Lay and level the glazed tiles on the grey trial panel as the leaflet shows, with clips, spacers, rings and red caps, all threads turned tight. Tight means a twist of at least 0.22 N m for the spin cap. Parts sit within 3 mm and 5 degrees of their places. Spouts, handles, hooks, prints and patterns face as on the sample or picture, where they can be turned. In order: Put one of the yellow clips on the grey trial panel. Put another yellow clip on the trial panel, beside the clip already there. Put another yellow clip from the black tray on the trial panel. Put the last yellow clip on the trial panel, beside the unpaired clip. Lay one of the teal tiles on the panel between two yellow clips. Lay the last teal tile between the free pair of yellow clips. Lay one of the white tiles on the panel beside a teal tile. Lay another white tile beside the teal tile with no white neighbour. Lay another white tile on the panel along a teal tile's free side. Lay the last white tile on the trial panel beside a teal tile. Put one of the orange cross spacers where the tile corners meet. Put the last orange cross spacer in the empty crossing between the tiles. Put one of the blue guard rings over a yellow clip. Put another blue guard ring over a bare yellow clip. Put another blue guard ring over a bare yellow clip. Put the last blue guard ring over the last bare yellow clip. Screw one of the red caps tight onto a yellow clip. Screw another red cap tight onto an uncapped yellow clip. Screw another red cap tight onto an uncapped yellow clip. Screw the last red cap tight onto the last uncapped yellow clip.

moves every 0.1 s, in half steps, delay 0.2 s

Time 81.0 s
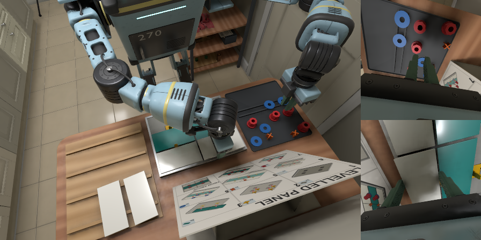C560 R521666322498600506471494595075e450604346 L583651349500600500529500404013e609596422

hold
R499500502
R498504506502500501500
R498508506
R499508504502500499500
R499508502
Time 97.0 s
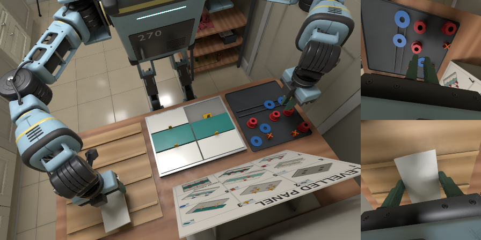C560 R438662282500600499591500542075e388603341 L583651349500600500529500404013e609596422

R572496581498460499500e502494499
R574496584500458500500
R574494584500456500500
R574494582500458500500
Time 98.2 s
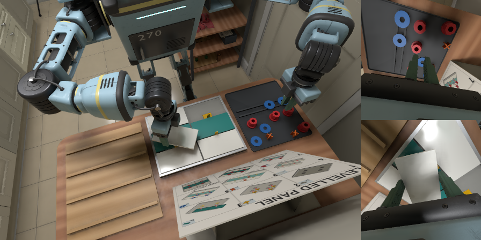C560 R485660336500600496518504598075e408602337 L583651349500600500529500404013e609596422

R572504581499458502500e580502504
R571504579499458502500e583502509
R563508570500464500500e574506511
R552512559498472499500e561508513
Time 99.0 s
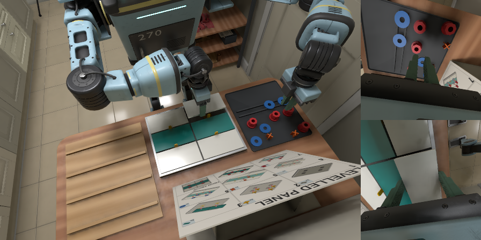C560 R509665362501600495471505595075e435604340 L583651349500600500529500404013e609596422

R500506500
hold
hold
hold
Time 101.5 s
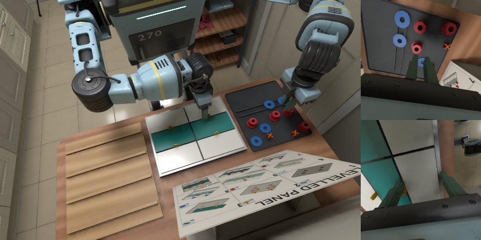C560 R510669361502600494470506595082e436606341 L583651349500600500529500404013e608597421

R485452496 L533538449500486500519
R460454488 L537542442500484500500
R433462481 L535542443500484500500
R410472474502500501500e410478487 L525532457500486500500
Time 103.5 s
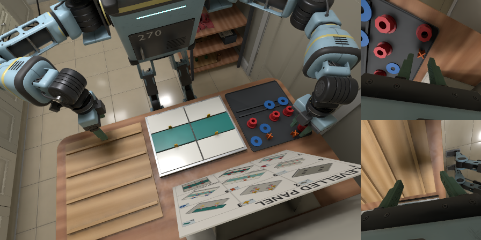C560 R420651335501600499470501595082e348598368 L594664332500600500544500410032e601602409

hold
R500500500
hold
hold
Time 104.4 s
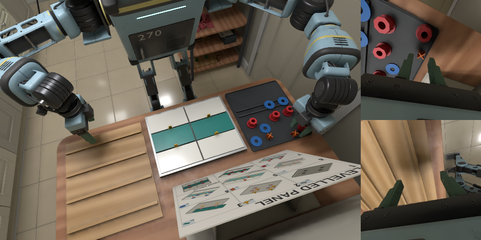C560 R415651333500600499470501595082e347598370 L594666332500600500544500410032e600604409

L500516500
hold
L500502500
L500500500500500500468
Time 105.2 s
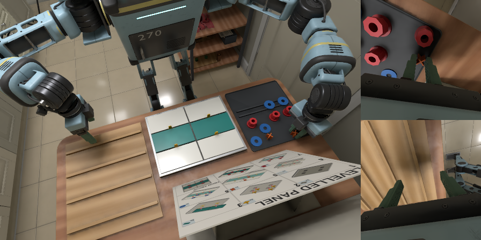C560 R415651333500600499470501595082e347598370 L594671332500600500544500410017e600606409

hold
L500492500
L498480499
L494466500e503478503
L485458500500498500500
L459462499500492500500
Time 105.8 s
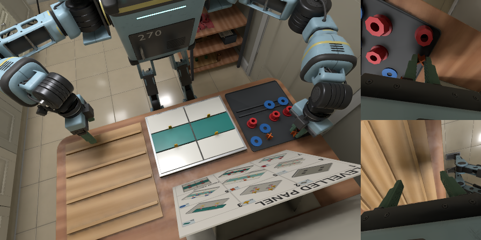C560 R415651333500600499470501595082e347598370 L594668332500600500544500410016e601604409

L428472496500486500500
L404484495500480500500
L391490494500478500500e477492471
L387494495502478501500e471492465
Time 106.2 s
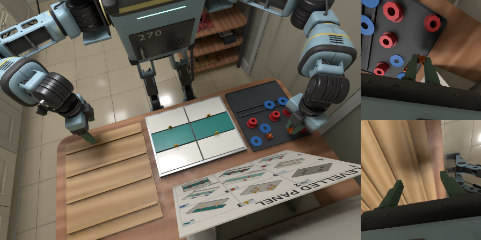C560 R415651333500600499470501595082e347598370 L583661332500600500551500414016e599601406

L387494496502478501500e465496461
L387496496502476501500e460500459
L387496495500476500500e456500458
L385500494499476502500e452502457
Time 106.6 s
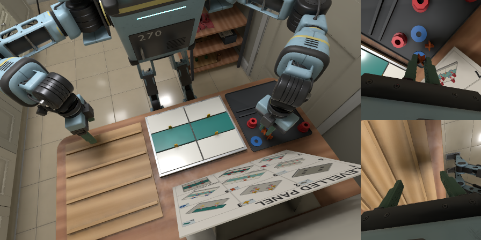C560 R415651333500600499470501595082e347598370 L559660331501600500565500424016e592600398

L387504495499476502500e446502455
L387502495500478500500
L387504495500478500500
L389506495499478502500
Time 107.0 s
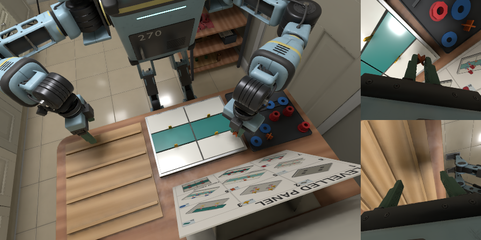C560 R415651333500600499470501595082e347598370 L534660329500600500577500436016e580600388

L395506495499478502500
L418510497500482500500e441502473
L444514499500488500500
L471516498
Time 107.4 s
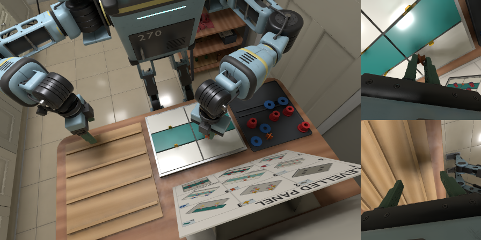C560 R415651333500600499470501595082e347598370 L511661328500600500586500449016e566602381

L492516500
L501510498
hold
hold
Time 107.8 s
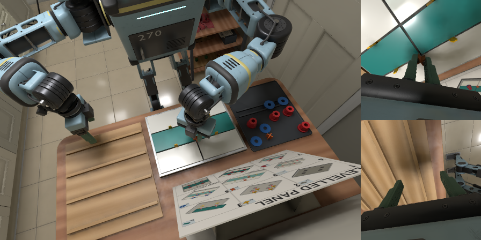C560 R415651333500600499470501595082e347598370 L506664328500600500588500453016e563603380

hold
L500502500
L499506502
L499510502
L500512500
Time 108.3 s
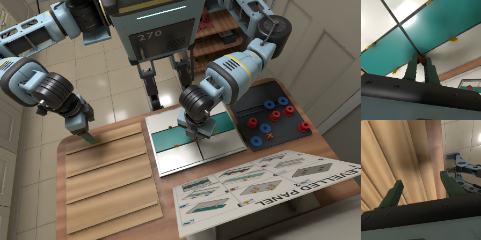C560 R415651333500600499470501595082e347598370 L506664328500600500588500453016e563604380

L500512500
L500508500
L500506500
hold
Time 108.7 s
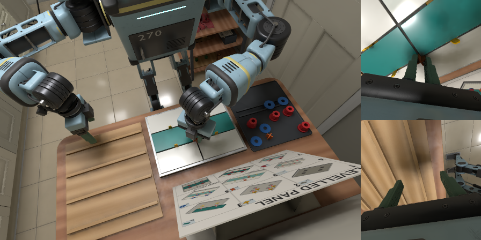C560 R415651333500600499470501595082e347598370 L506667328500600500588500453016e562605380

L500500500
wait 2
L500502500
L500506500
hold
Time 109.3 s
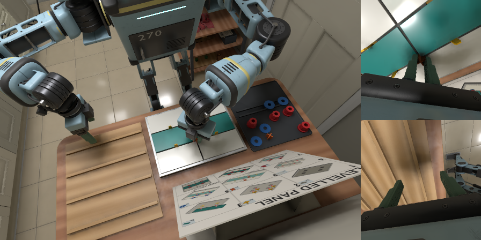C560 R415651333500600499470501595082e347598370 L506667328500600500588500452016e562605380

L500502500500500500510
L500500500500500500508
hold
hold
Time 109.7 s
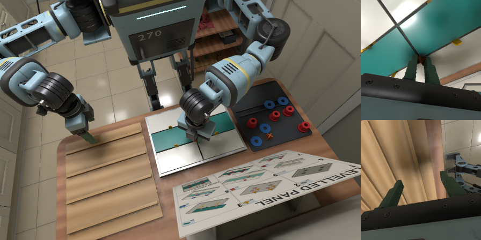C560 R415651333500600499470501595082e347598370 L506668328500600500588500452026e562606380

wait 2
L500492500
L500482500
L504468501500498500500
L510458501500496500508
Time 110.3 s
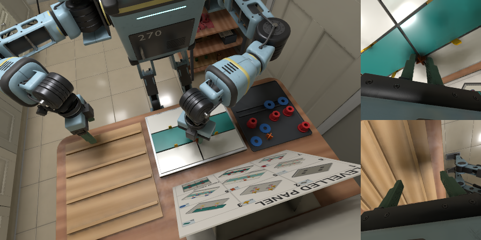C560 R415651333500600499470501595082e347598370 L506666328500600500588500452024e563605380

L531460501500492500500
L556470501500486500500e543478518
L582482503500480500500e559484527
L596490505502474501500e563492533
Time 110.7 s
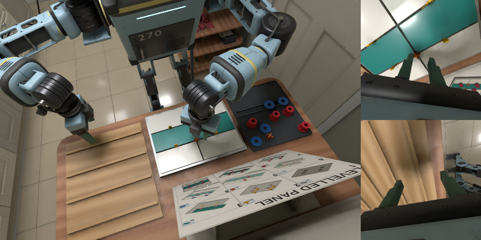C560 R415651333500600499470501595082e347598370 L512658328500600500591499458032e568600382

L605496505502472501500e564498537
L605498503500472500500e564498544
L605506503500474500500e557502541
L603512503500474500500e551506540
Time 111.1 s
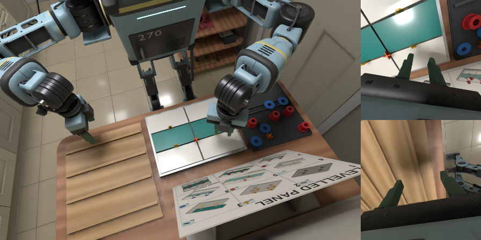C560 R415651333500600499470501595082e347598370 L534657329500600500597500477032e582599390

L603516503500472500500e547508540
L603522505500472500500e543510539
L597520503500474500500e534508535
R500500500502500501500 L588522505500478500500e527508529
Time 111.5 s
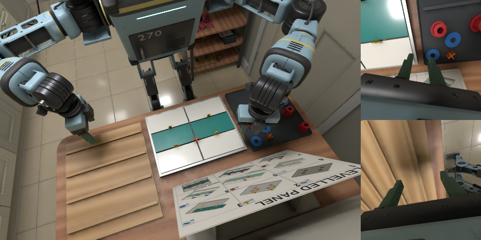C560 R415651333500600499470501595082e347598370 L556660330500600500600500497032e592601398

L566514500500484500500
L541510501501490498500
L518504501501494498500
hold
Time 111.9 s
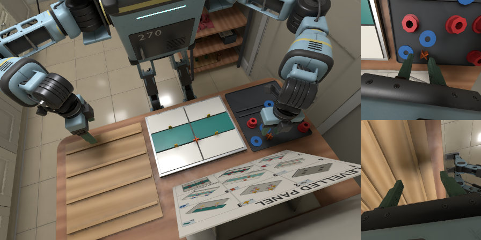C560 R415651333500600500470500595082e347598369 L570664331499600500600501509032e596602403

hold
hold
L498506499
L498514499
L498526499
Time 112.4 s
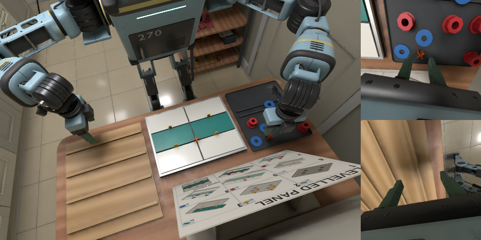C560 R415651333500600500470500595082e347598369 L572664331500600500599500511032e596602403

L500534500
L501528498
L500516500
L498506499
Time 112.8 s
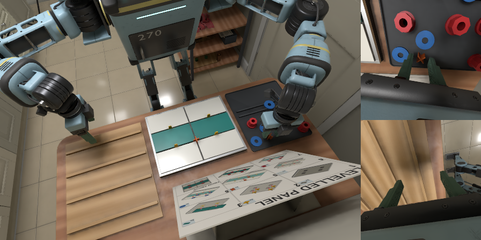C560 R415651333500600500470500595082e347598369 L572670331500600501599500511032e596605403

hold
L500500500498500501468
hold
L500500500500500500500
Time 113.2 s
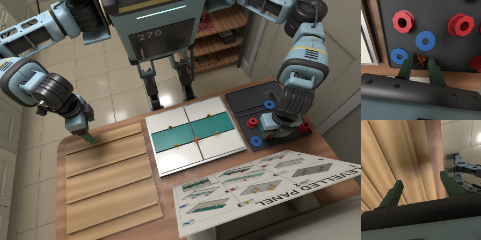C560 R415651333500600500470500595082e347598369 L571671331500600500599500511026e596606403

hold
hold
hold
L500490500
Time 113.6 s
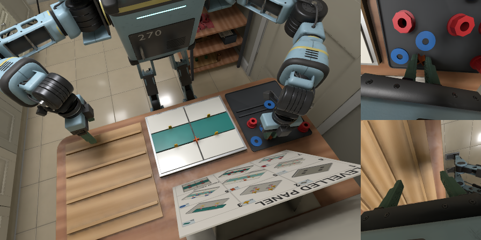C560 R415651333500600500470500595082e347598369 L571671331500600500599500511016e596606403

L500480500
L495466503500502500500
L486458506500504500500
L460460509500510500500
L431472516500516500500e493482490
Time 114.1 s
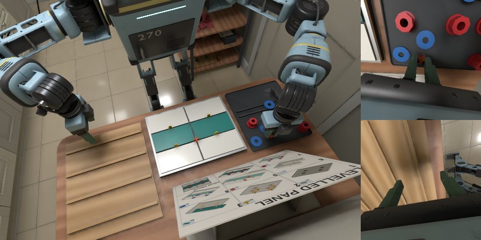C560 R415651333500600500470500595082e347598369 L571666331500600500600500510016e596603404

L407484521500522500500e485486481
L393490523502526501500e476494474
L388492526502528501500e470498468
L388496526500526500500e466498467
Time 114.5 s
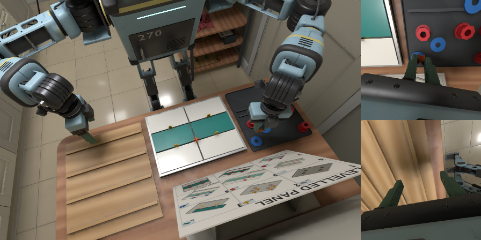C560 R415651333500600500470500595082e347598369 L555660334500600500600500497016e593601400

L388498526500526500500
L389500524500528500500
L390506527500528500500
L391506525500526500500
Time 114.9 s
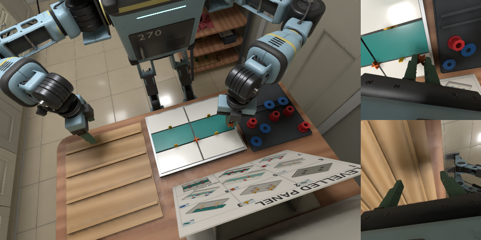C560 R415651333500600500470500595082e347598369 L531659340500600500597500477016e585601392

L395506524500524500500e442500463
L407506521500522500500e440498464
L433512514499518502500e459504478
L460518509501510502500
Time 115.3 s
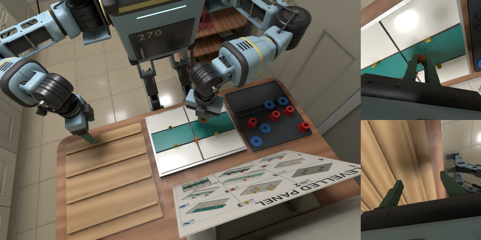C560 R415651333500600500470500595082e347598369 L508660345501600500591499459016e572601384

L484516504
L496512501500500500500
hold
L500502500
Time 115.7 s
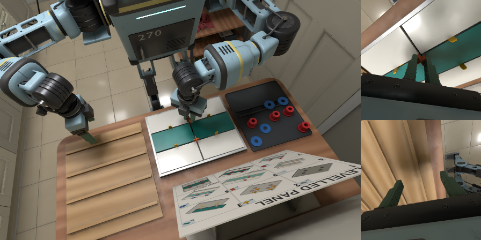C560 R415651333500600500470500595082e347598369 L500664347500600500588500453016e569603382

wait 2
L500502500
L500504500
L500508500
L500510500
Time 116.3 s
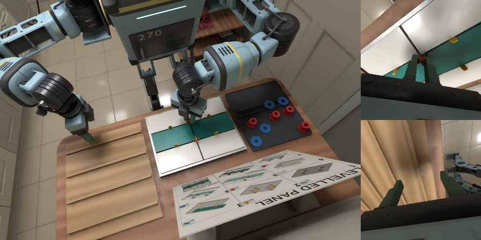C560 R415651333500600500470500595082e347598369 L500664347500600500588500453016e569603382

L500510500
L500510500
L500508500
L500506500
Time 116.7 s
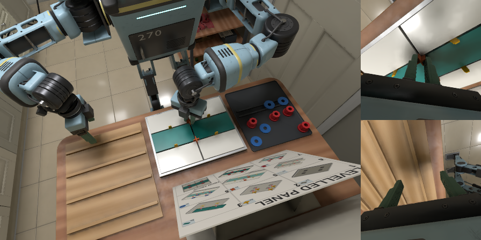C560 R415651333500600500470500595082e347598369 L500666347500600500588500453016e569605382

hold
hold
L500504500
L500506500
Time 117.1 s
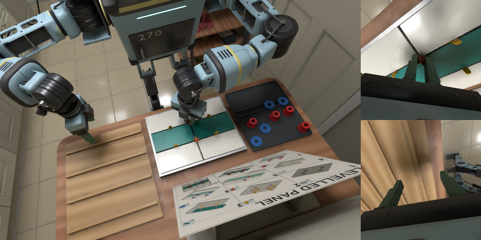C560 R415651333500600500470500595082e347598369 L500667347500600500588500453016e568605382

hold
L500502500500500500510
L500502500500500500508
hold
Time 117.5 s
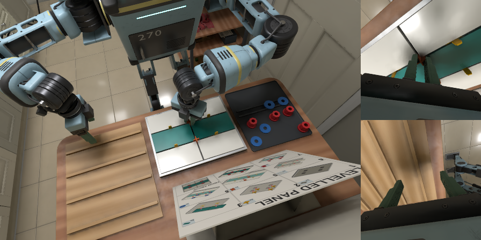C560 R415651333500600500470500595082e347598369 L500668347500600500588500453024e568606382

hold
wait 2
L500490500
L500480500
L504466499500502500500
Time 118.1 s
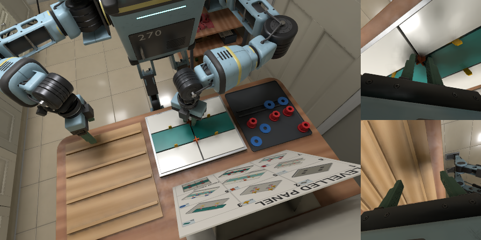C560 R415651333500600500470500595082e347598369 L500667347500600500588500453024e568605382

L513456498500504500525
L538458497500512500500
L566472494500520500500
L588484490500528500500e559486534
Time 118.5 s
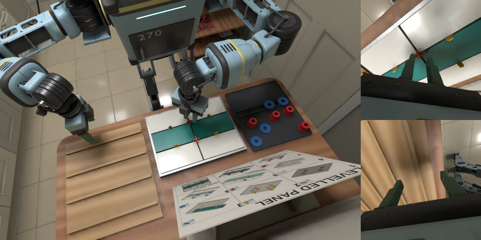C560 R415651333500600500470500595082e347598369 L504659346500600500586500449040e572601384

L603492490500534500500e565488542
L609496490500534500500e567494548
L610498488498534499500e559498548
L608504487499536498500e555500549
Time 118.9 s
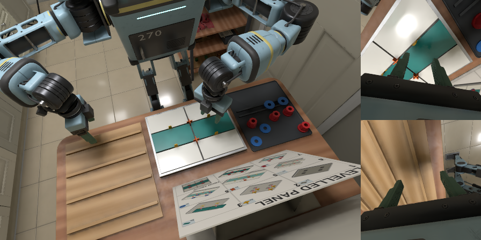C560 R415651333500600500470500595082e347598369 L525657344499600500572500431049e585599393

L609512490501536498500e546504544
L609518490501534498500e542508543
L607520489500534500500e536506542
L603522490500534500500
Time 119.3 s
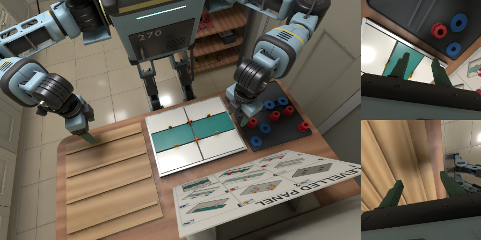C560 R415651333500600500470500595082e347598369 L548659342500600500552500415049e596600403

L595518490498532499500
L569516493499524498500
L545508494501514498500
L521504498
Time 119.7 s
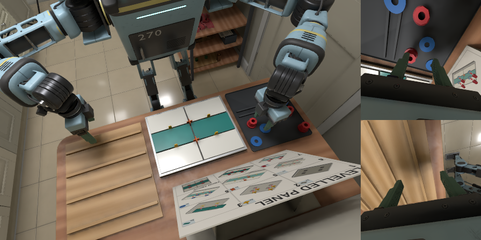C560 R415651333500600500470500595082e347598369 L568663340500600500532500405049e601602410

L506502500500502500500
hold
hold
hold
hold
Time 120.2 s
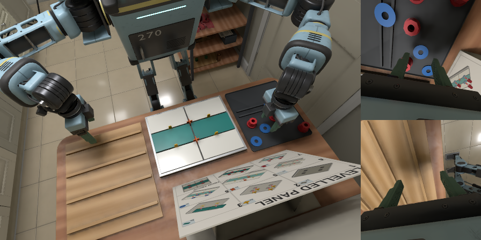C560 R415651333500600500470500595082e347598369 L571664340500600500529500404049e602602410

L498500499
hold
L498500499
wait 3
L500504500504500495500
L499510498507500491500
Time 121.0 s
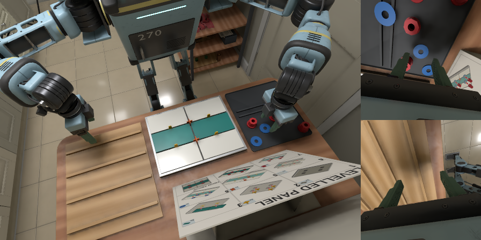C560 R415651333500600500470500595082e347598369 L570664340500600500529500404049e602602410

L497516497507500491500
L498522499504500493500
L500526500504500495500
L502526501
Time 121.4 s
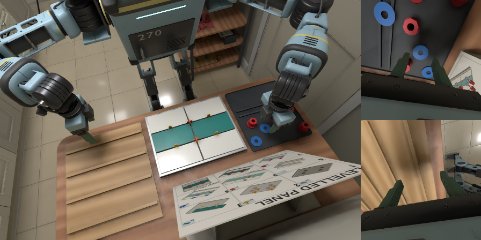C560 R415651333500600500470500595082e347598369 L570666339505600504529502404049e599603407

L502526501
L502524501
L500518500
L500510500
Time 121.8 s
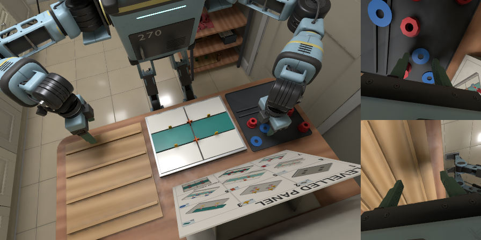C560 R415651333500600500470500595082e347598369 L570672340507600505529503404049e598606406

hold
hold
L502500501500500500460
L502500501500500500460
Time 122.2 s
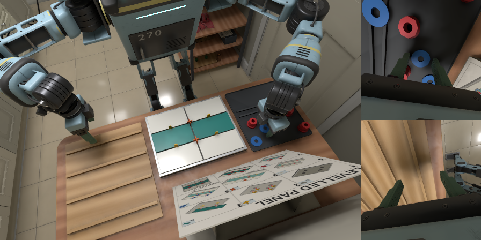C560 R415651333500600500470500595082e347598369 L570674340507600505529503404049e598606406

L500500500500500500460
L500500500500500500490e501492498
L500500500500500500490
L500500500500500500490
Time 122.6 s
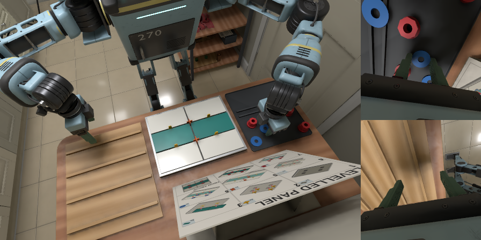C560 R415651333500600500470500595082e347598369 L570674340507600505529503404039e598605406

hold
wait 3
L500490500
L498478499
L494460498
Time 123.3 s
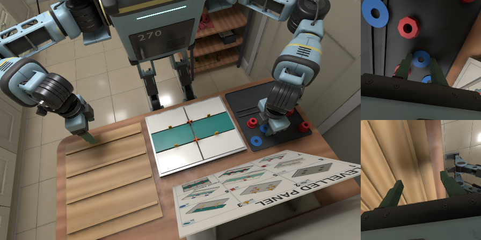C560 R415651333500600500470500595082e347598369 L570674340507600505529503404039e599605406

L486448498
L462454493
L435468488499500502500
L409482482e462490458
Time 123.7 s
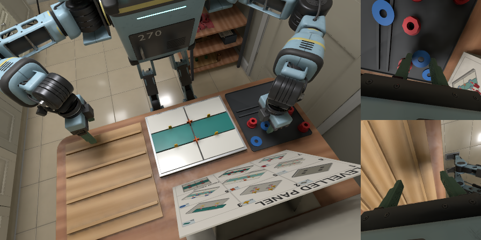C560 R415651333500600500470500595082e347598369 L568665339507600505529503404039e598601405

L396490478497500503500e454494451
L390494477e446498449
L390496477499500504500e440502449
L390496477499500504500e435502450
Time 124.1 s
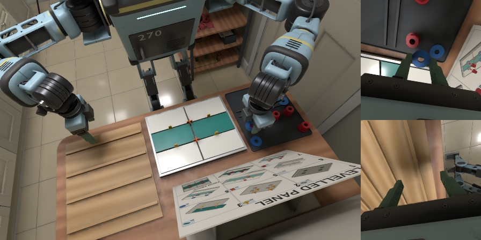C560 R415651333500600500470500595082e347598369 L549661335505600503529502404039e588600395

L390498479497500503500e432504453
L392500479e427504456
L390502477497500503500e420504458
L392506477e415506461
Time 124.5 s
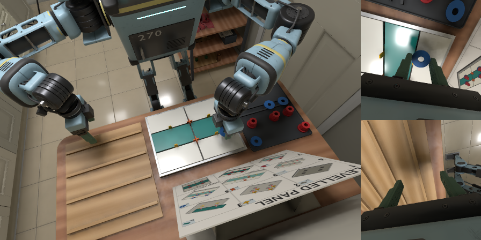C560 R415651333500600500470500595082e347598369 L525660330503600502529501404039e573601384

L392504477499500504500e414506467
L396504478497500503500e414506473
L404504481e414504480
L427502485e433502487
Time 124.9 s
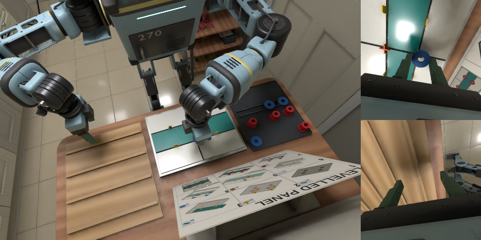C560 R415651333500600500470500595082e347598369 L502661325501600501529501404039e554602377

L453502491499500502500e458502494
L481500494
L494498498
hold
